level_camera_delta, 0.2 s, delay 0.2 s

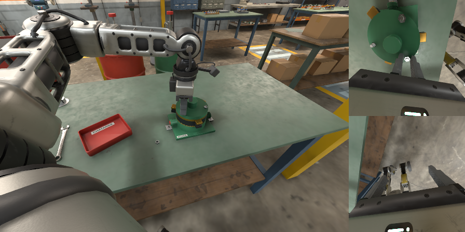R 347 205 46, 0 100 0, 83 0 -56, 110. L 31 311 370, 0 100 0, -7 0 -100, 20. Base. Head 34 43. Camera 1272, 0 68 73, 100 0 0

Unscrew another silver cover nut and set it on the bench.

R500500500 L500500500500607500500 B500500500
